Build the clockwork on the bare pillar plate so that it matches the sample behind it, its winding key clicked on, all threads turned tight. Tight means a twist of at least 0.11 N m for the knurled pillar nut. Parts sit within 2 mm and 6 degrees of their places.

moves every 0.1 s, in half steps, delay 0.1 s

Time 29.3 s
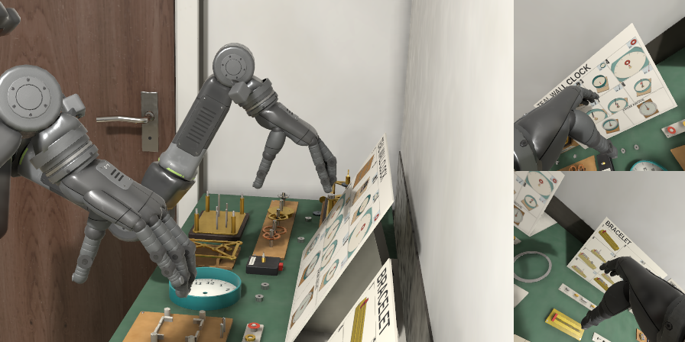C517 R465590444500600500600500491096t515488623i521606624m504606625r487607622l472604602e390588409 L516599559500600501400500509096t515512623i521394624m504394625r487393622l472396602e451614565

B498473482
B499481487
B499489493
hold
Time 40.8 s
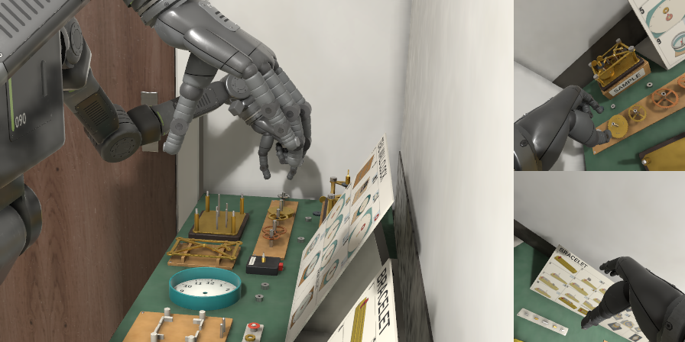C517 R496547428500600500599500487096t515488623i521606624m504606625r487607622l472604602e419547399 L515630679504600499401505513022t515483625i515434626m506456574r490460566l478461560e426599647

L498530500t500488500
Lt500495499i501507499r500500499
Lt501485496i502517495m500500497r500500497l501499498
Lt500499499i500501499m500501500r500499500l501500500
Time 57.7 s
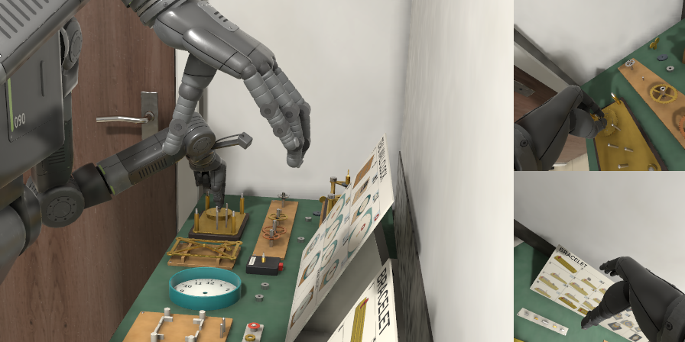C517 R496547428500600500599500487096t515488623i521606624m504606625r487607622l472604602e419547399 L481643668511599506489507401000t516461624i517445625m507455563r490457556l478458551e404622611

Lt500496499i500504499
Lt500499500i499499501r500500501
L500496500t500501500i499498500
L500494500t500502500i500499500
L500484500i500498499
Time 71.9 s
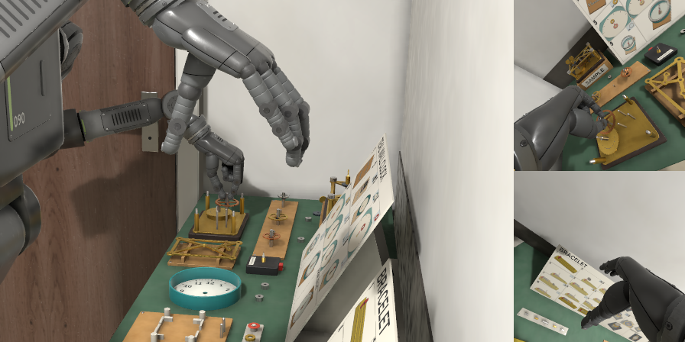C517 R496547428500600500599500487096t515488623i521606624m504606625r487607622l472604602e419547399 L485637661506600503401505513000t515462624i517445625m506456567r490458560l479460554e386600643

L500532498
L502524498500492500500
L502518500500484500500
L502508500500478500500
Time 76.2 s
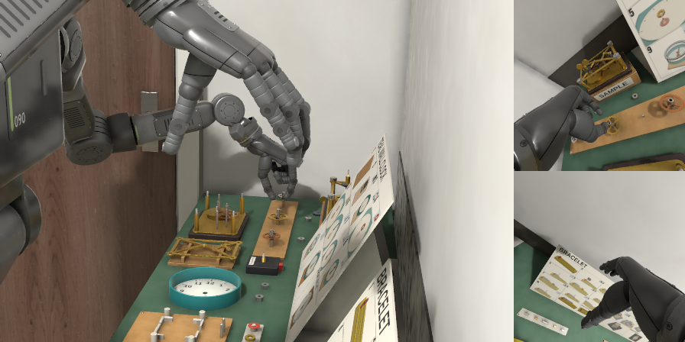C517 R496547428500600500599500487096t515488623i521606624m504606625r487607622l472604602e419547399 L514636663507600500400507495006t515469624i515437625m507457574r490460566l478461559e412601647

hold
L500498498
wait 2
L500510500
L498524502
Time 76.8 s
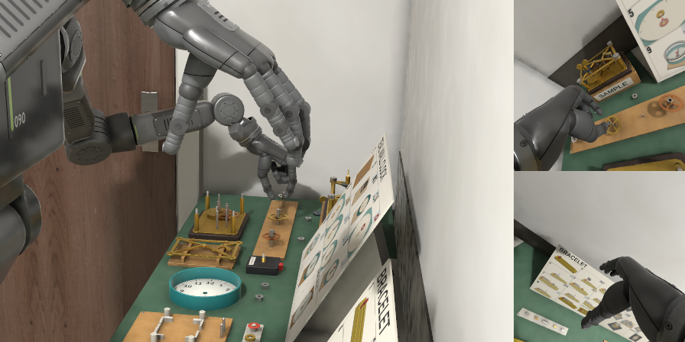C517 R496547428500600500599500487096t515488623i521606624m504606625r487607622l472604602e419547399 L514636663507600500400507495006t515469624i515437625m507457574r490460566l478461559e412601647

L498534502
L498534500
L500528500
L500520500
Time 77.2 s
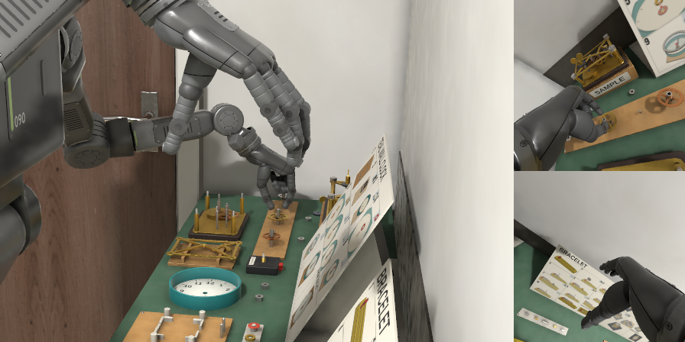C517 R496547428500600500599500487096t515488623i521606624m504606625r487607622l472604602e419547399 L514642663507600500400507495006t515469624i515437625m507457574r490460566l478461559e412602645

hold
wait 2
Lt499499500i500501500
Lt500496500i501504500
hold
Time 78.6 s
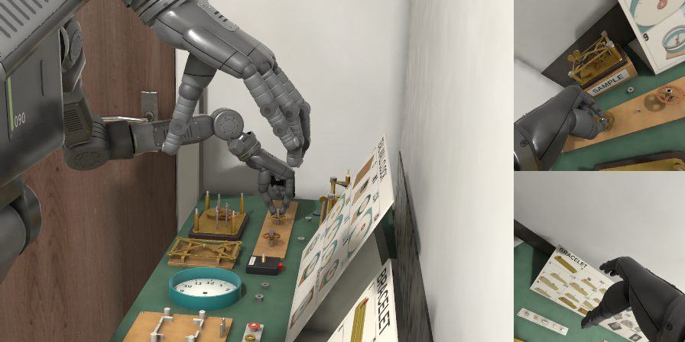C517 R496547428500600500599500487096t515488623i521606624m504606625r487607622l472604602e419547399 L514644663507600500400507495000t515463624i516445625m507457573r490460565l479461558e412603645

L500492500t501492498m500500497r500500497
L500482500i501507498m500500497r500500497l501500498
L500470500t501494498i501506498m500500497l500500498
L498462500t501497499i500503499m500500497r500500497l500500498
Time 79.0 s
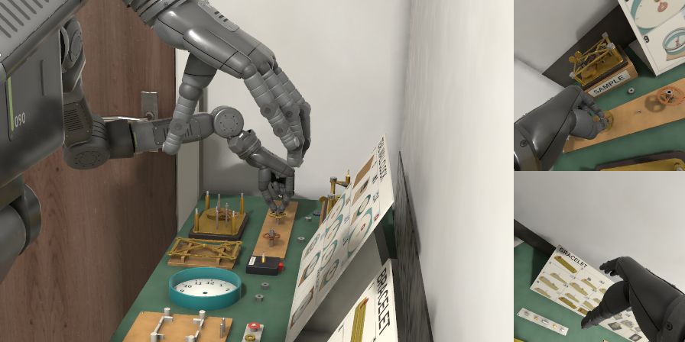C517 R496547428500600500599500487096t515488623i521606624m504606625r487607622l472604602e419547399 L514641663507600500400507495000t515462624i516445625m507457569r490460561l479460555e412602645

L492454497i500502499m500500497r500499498l500499498
L484446497m500499498l500499499
L469446492e473494506
L451448488e460498501
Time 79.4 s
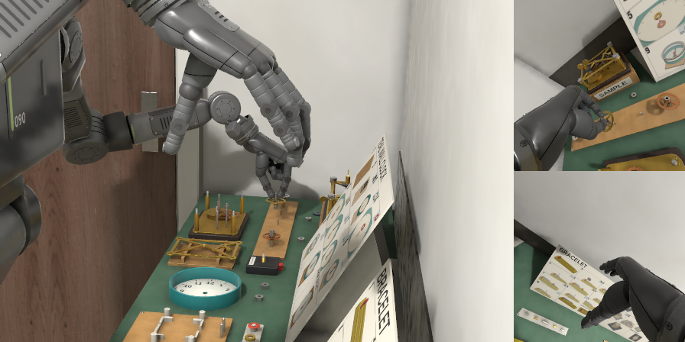C517 R496547428500600500599500487096t515488623i521606624m504606625r487607622l472604602e419547399 L511632663507600500400507495000t515463624i516444625m507456567r490459559l479459554e409600647

L429458482
L415468479t501496499i501505499r500499500
L406478477t501495499i501506498
L404488476t501494499i501507498m500500498r500499499l500500499
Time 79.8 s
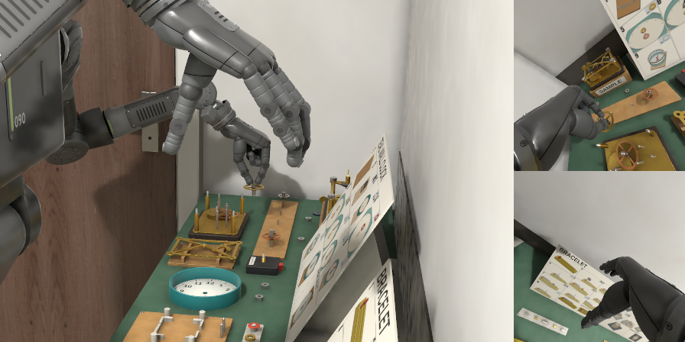C517 R496547428500600500599500487096t515488623i521606624m504606625r487607622l472604602e419547399 L498625659507600501400507495000t515463624i516444625m507456567r490459559l478459554e399601646

L415498479t501493498i501507497m500500497r499499498l500499498
L435502485t501491497i501507497
L461506491r500499498
L480508494t501494499i501505499
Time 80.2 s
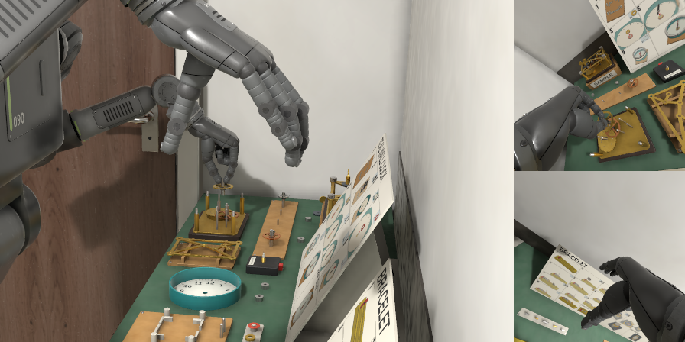C517 R495547428500600500599500487096t515488623i521606624m504606625r487607622l472604602e419547399 L482625656507600501400507495000t516460623i517448624m507456564r490458557l478458552e384602640

L494508498t500497499i501504499
Lt499503502i499497502m499501510r500502509l501503508
Lt499498501i500501501
hold
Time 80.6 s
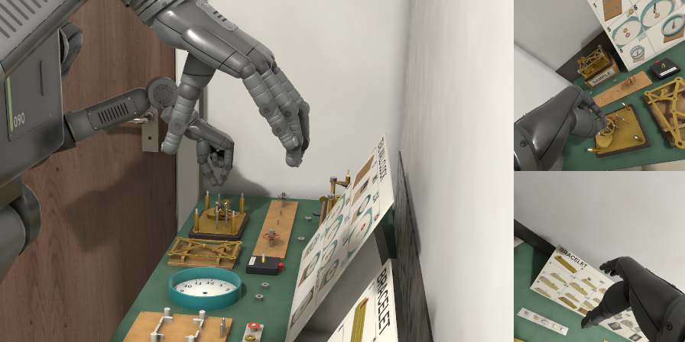C517 R496547428500600500599500487096t515488623i521606624m504606625r487607622l472604602e419547399 L480626655507600500400507495000t515461624i516446626m506457571r490459563l479461557e381602638

Lt500499500i500502500l500500502
Lt501494498i501507498m500499500r499500500l500499500
Lt501489496i502511496m501500497r500500497l501500497
Ll501500497
Lt500495499i500504499m500500497l501500498
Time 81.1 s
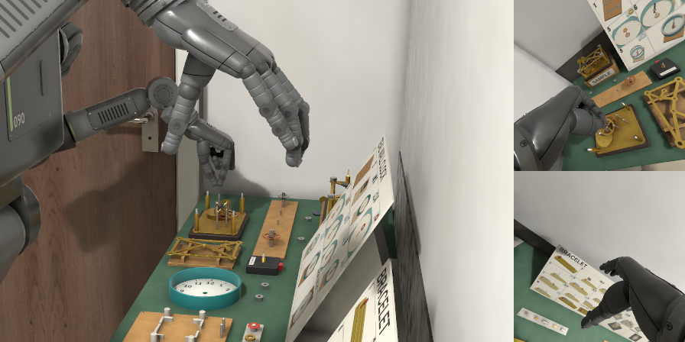C517 R496547428500600500599500487096t515488623i521606624m504606625r487607622l472604602e419547399 L480626655507600500400507495000t515459624i517449625m507457571r490459563l479461557e382602638

L502496500498504502500t500498499i500502499m500500499
L502492502498512502500t500504500i499496500m500500502r500500501l500500501
L501490508494522504500t500508500i499491500m500500504r500500502l500500502
L503492514491530507500t500508499i498486501
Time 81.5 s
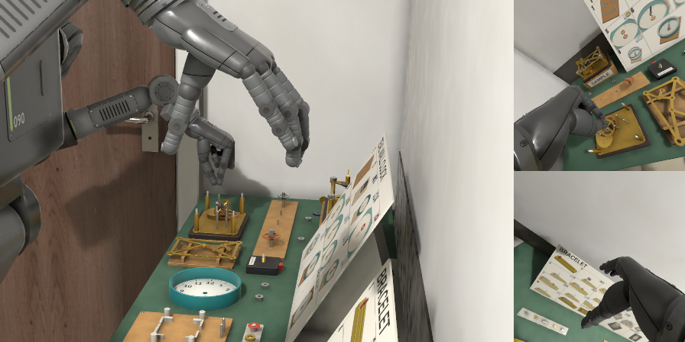C517 R496547428500600500599500487096t515488623i521606624m504606625r487607622l472604602e419547399 L480625656506600498400506503000t515463624i516447626m506457572r490460564l479461558e382600641

L505496518489540509500t500506500i499490500r500500502l500500502
L504504522487550511500t500503500i499497499
L504512520485556511500i500501499r500500501
L507518519483562513500
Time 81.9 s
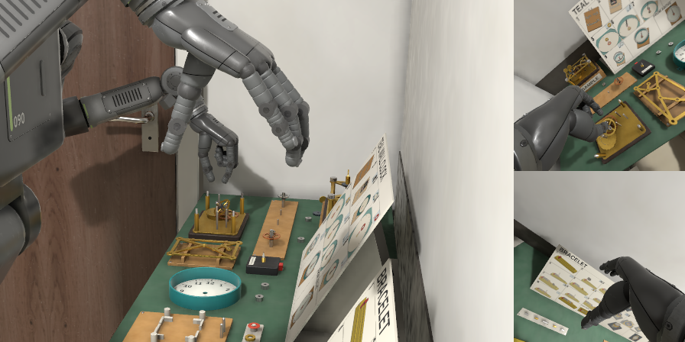C517 R496547428500600500599500487096t515488623i521606624m504606625r487607622l472604602e419547399 L480625659498600490404501529006t515468624i515438626m506456574r490460565l479461559e387595648

L507522513483562513500
L505524508483560513500
L504524502487552511500
L504520502489542507500
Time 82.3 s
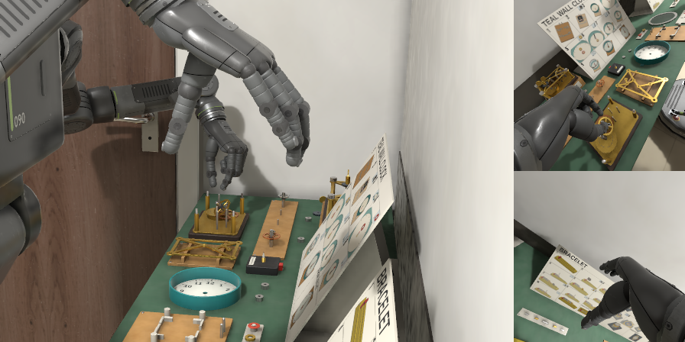C517 R496547428500600500599500487096t515488623i521606624m504606625r487607622l472604602e419547399 L481630661484597482423499564005t515468624i515439625m506456574r490460566l479461560e401588657

L502514500494528506500
L500508500496516504500
L500504498498508502500
hold
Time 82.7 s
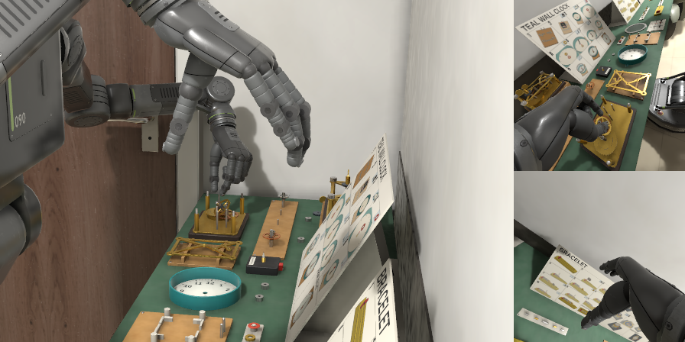C517 R496547428500600500599500487096t515488623i521606624m504606625r487607622l472604602e419547399 L481633661477596481437500577005t515468624i515439625m506456574r490460566l479461560e410585659

hold
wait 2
L500508500
L500518502
L498526502
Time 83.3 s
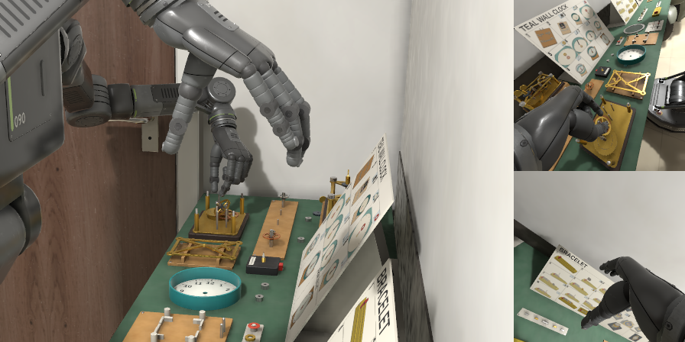C517 R496547428500600500599500487096t515488623i521606624m504606625r487607622l472604602e419547399 L481634661477596481437500577005t515468624i515439625m506456574r490460566l479461560e411585659

L500528500
L500524498
L500518498
hold
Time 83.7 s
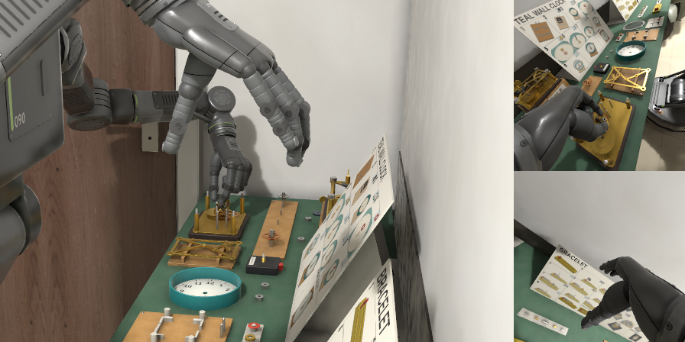C517 R496547428500600500599500487096t515488623i521606624m504606625r487607622l472604602e419547399 L481639661477596481437500577005t515468624i515439625m506456574r490460566l479461560e411587658

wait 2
Lt500497500i500502500
Lt500495500i500504500
Lt500495500
Lt500495500i500504500
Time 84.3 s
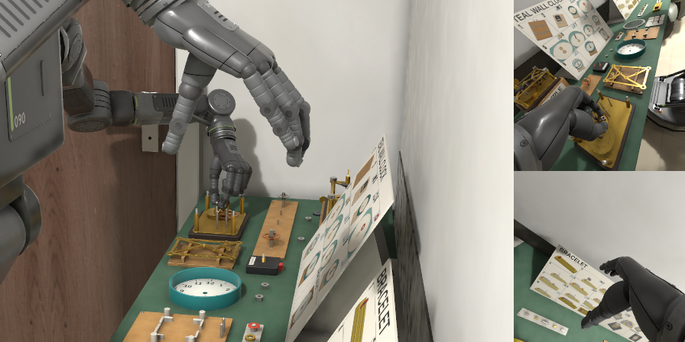C517 R496547428500600500599500487096t515488623i521606624m504606625r487607622l472604602e419547399 L481640661477596481437500577001t515465624i516442625m506456574r490460566l479461560e411587658

Lt500495500i500504500
Lt500499500i500501500
Lt501496498i501505498m500500499r500500499l500500499
Lt501493497i501507497m500500497r500500497l500500497
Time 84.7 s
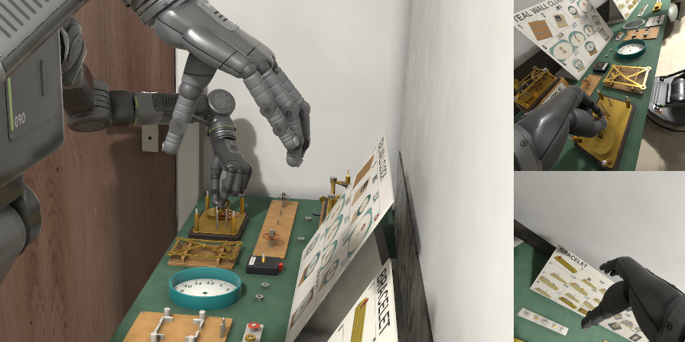C517 R496547428500600500599500487096t515488623i521606624m504606625r487607622l472604602e419547399 L481640661477596481437500577000t515463625i516443626m506456574r490460566l479461560e411587658

Ll501500497
Lt500492498i501507498m500500497r500500497
Lm500500497r500500497l501499497
L502494500m500500497
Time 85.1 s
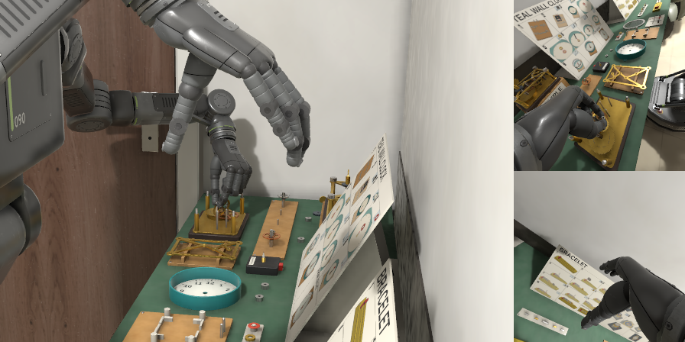C517 R496547428500600500599500487096t515488623i521606624m504606625r487607622l472604602e419547399 L481640661477596481437500577000t515462624i516444625m506456571r490460562l479461557e411587658

L502488500t501493498m500500497r500500497
L502478500m500500497r500499497l500499498
L500472498
L500466498m500500497
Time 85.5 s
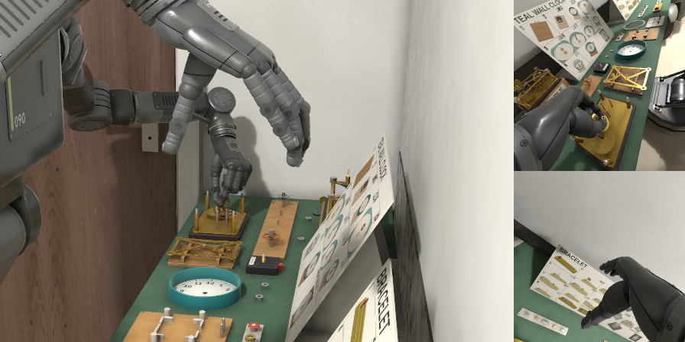C517 R496547428500600500599500487096t515488623i521606624m504606625r487607622l472604602e419547399 L481638662477596481437500577000t515462624i516444625m506456568r491459559l479460554e411586658

L500460498
L506454496506496498500r499499499l500499499
L515458493512490497500
L529470486520484496500
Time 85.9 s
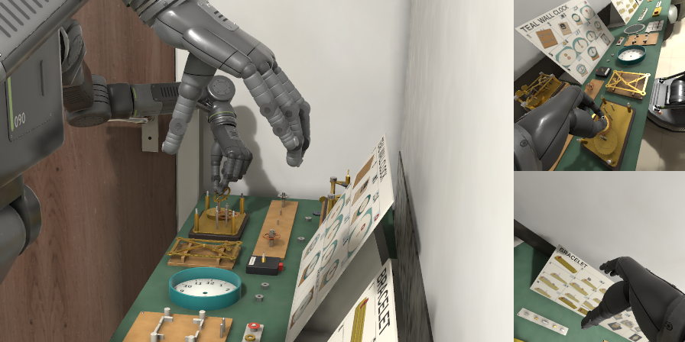C517 R496547428500600500599500487096t515488623i521606624m504606625r487607622l472604602e419547399 L481631662478596482436499577000t515462624i516444625m506456565r490459558l479459553e410584659

L537484483527478494500
L546494480533472491500
L544500479537470491500
L542502481537470491500
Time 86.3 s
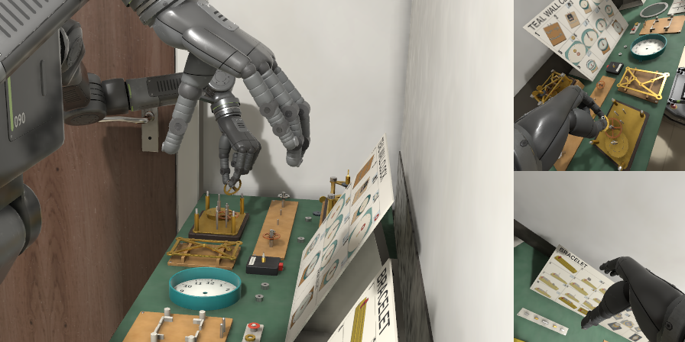C517 R496547428500600500599500487096t515488623i521606624m504606625r487607622l472604602e419547399 L489627659484599499424488564000t515462624i516444625m507456565r490458557l478458552e406584659

L539502483537470491500
L539504483537470489500
L540506481537470491500
L538508481535470491500
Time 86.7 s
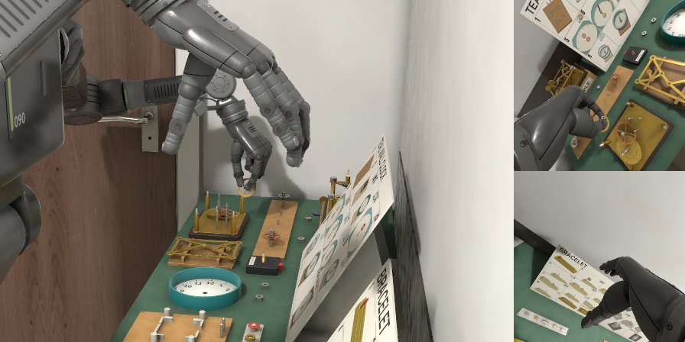C517 R496547428500600500599500487096t515488623i521606624m504606625r487607622l472604602e419547399 L496628657487597518413480546000t515462624i516444625m507456565r490458557l478458552e406584660

L537510483537470491500
L537512485537472489500
L537514485537472489500
L535520485537470489500
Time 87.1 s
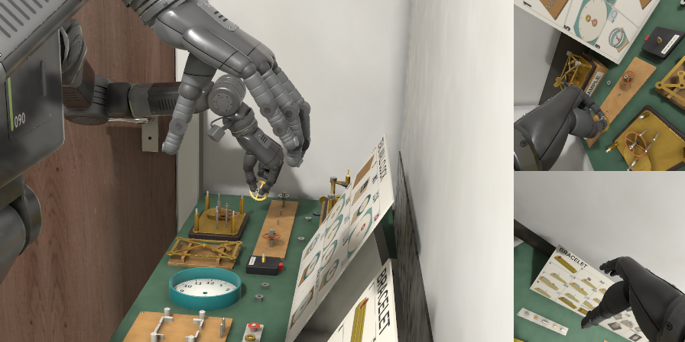C517 R496547428500600500599500487096t515488623i521606624m504606625r487607622l472604602e419547399 L504630654487590542405477519000t515462624i516444625m507456565r490458557l478458552e414585659

L535524487537470491500
L533530487537470491500
L529536488537470491500
L523542490535472491500
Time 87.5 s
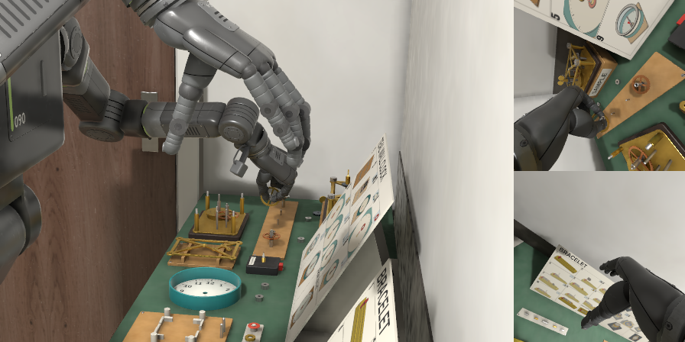C517 R496547428500600500599500487096t515488623i521606624m504606625r487607622l472604602e419547399 L510634652483580557402481497000t515462624i516444625m507456565r490458557l478458552e422592653

L517542493531476492500
L510536495523484494500
L504524498514490495500
hold
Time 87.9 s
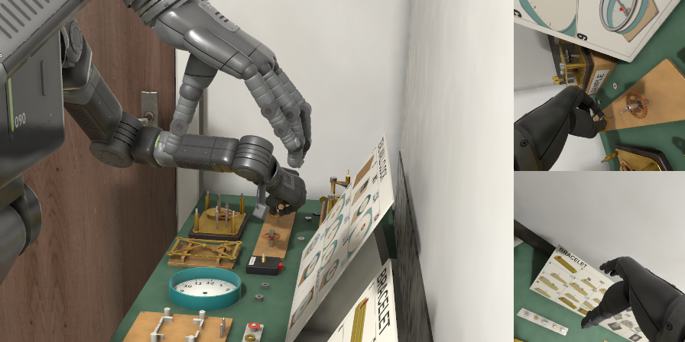C517 R496547428500600500599500487096t515488623i521606624m504606625r487607622l472604602e419547399 L514642651476568570403489477000t515462624i516444625m507456565r490458557l478458552e430602642

hold
hold
L498500500
hold
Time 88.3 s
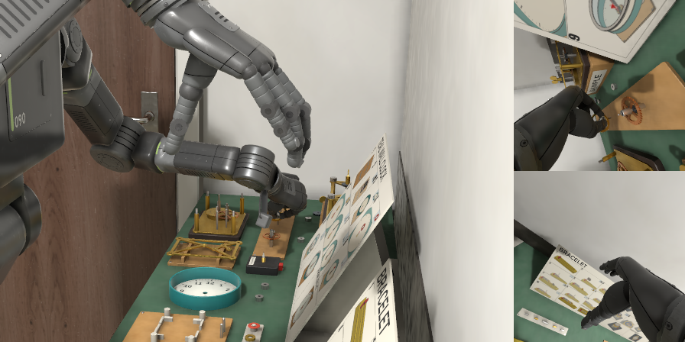C517 R496547428500600500599500487096t515488623i521606624m504606625r487607622l472604602e419547399 L514643651476566571403490476000t515462624i516444625m507456565r490458557l478458552e430603641

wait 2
L500506500
L500512500
L500518500
L500518500
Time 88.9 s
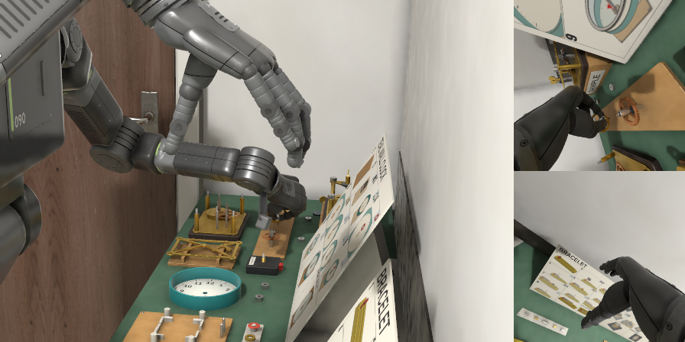C517 R496547428500600500599500487096t515488623i521606624m504606625r487607622l472604602e419547399 L514645651475566571403490476000t515462624i516444625m507456565r490458557l478458552e430603641

L500518498
L500514496
L500512494
L501508492
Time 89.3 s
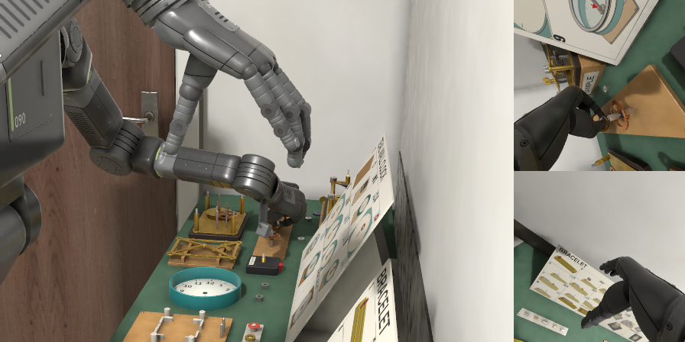C517 R496547428500600500599500487096t515488623i521606624m504606625r487607622l472604602e419547399 L514649650475566571403490476000t515462624i516444625m507456565r490458557l478458552e430605639

hold
hold
hold
hold
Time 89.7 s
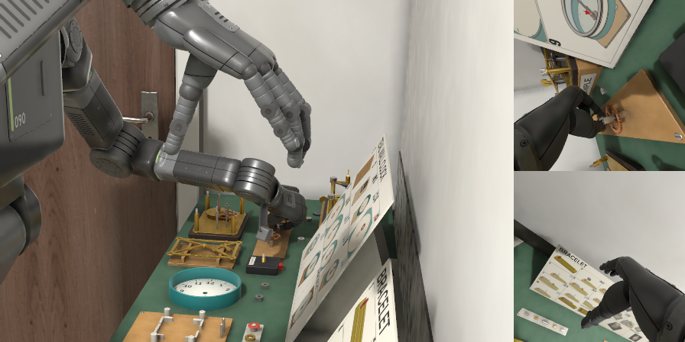C517 R496547428500600500599500487096t515488623i521606624m504606625r487607622l472604602e419547399 L514649649476566571403490476000t515462624i516444625m507456565r490458557l478458552e430605639

hold
hold
L498498502
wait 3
Lt501496499i501504499
Lt500501500i500501500
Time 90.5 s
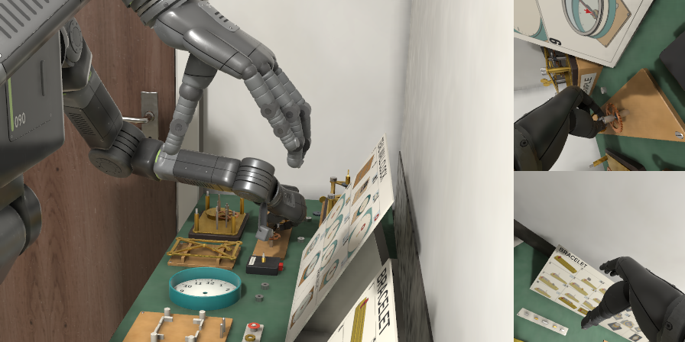C517 R496547428500600500599500487096t515488623i521606624m504606625r487607622l472604602e419547399 L514649650476566571403490476000t515462624i516444625m507456565r490458557l478458552e430605639

Li500499500
Lt500502500i500498500
Lt500502500i500497500
Lt500503500i499497500
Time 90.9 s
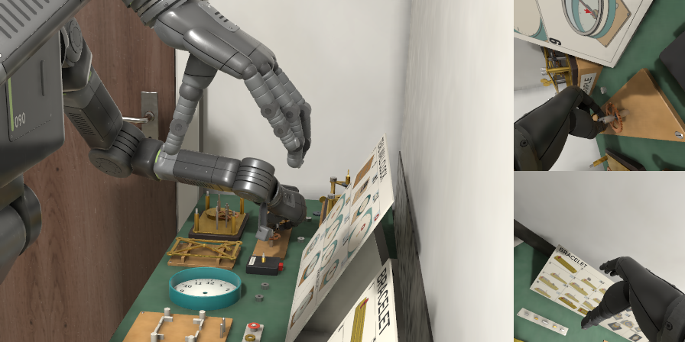C517 R496547428500600500599500487096t515488623i521606624m504606625r487607622l472604602e419547399 L514649650476566571403490476000t515464625i516442626m506456565r490458557l478458552e430605639

Lt500505500i499495500m500500502r500501502l500501502
Lr500503504l501503503
Lm500501507r500501506l501502504
Lt500501500l500501502
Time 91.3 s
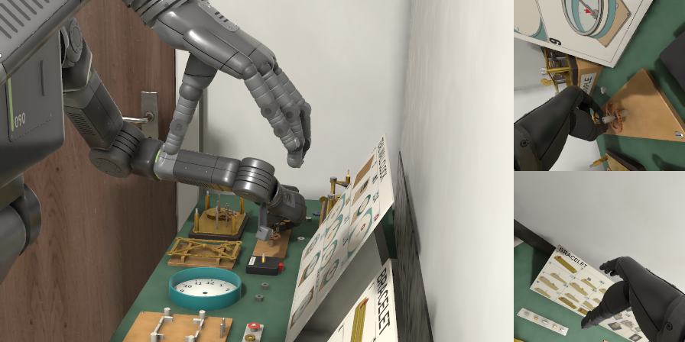C517 R496547428500600500599500487096t515488623i521606624m504606625r487607622l472604602e419547399 L514649650476566571403490476007t515469625i515438626m507456567r490460560l479460554e430605639

L500498498m500500505r500499503l500500502
L500496494m500500502r500500502l500500502
L503490488m500500502r500500502
L503484484r500500502l500500502
